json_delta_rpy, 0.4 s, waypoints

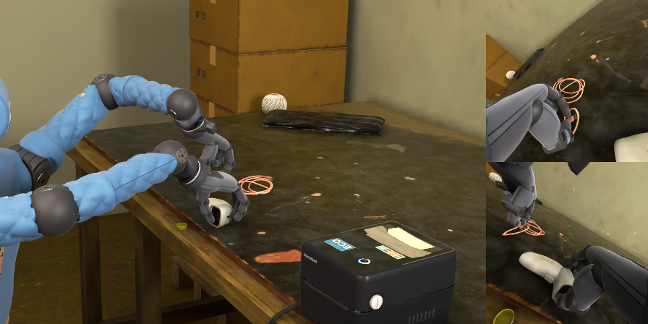R 608 298 29, 3 28 -96, 71 67 22, 40, tips 16 18 123, 27 82 125, 6 68 124, -15 69 121. L 535 472 50, 0 -4 -100, -39 -92 4, 0, tips 17 -36 108, 25 -56 109, 6 -45 63, -13 -42 57. Camera 1136 -1309 670, -27 92 -29, 96 29 2

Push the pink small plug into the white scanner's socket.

{"right": {"position": {"x": -0.2, "y": 0.6, "z": -2.4}, "rotation": {"roll": -0.1, "pitch": 0.0, "yaw": 0.0}, "grip": 0.27, "thumb": {"thumb_x": 4.1, "thumb_y": 27.8, "thumb_z": -7.0}, "index": {"index_x": -2.0, "index_y": -21.9, "index_z": -3.9}, "middle": {"middle_x": 0.0, "middle_y": -4.5, "middle_z": -1.2}, "ring": {"ring_x": -0.2, "ring_y": -0.1, "ring_z": 0.0}}, "left": {"position": {"x": -21.3, "y": -30.4, "z": -20.2}, "rotation": {"roll": -1.0, "pitch": 0.9, "yaw": -20.9}, "thumb": {"thumb_x": 2.1, "thumb_y": -9.9, "thumb_z": -5.1}, "index": {"index_x": -1.0, "index_y": 8.8, "index_z": -6.0}, "middle": {"middle_x": 0.0, "middle_y": 0.0, "middle_z": -0.1}, "ring": {"ring_x": 0.1, "ring_y": 0.0, "ring_z": -0.1}}}
